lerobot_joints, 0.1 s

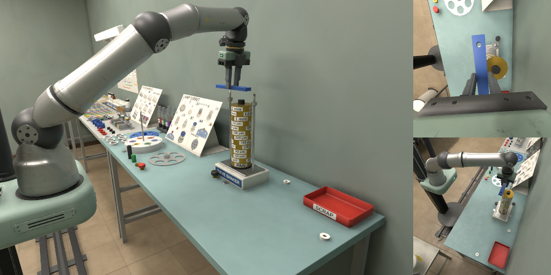R joints 28 51 62 55 -36 92 -72, 672 2 389, 0 13 -99, 100 0 0, 26. Torso joints 579. Base. Camera 44 -810 500, 51 81 -29, 84 -54 -3
{"j1.pos": 28.1, "j2.pos": 50.6, "j3.pos": 61.9, "j4.pos": 54.6, "j5.pos": -35.7, "j6.pos": 91.7, "j7.pos": -71.6, "grip.pos": 23, "t1.pos": 578.9, "forward.pos": 0.0, "left.pos": 0.0, "turn_left.pos": 0.0}

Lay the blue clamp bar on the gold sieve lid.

{"j1.pos": 26.0, "j2.pos": 52.0, "j3.pos": 61.0, "j4.pos": 51.0, "j5.pos": -36.5, "j6.pos": 92.9, "j7.pos": -72.4, "grip.pos": 0, "t1.pos": 579.0, "forward.pos": 0.0, "left.pos": 0.0, "turn_left.pos": 0.0}
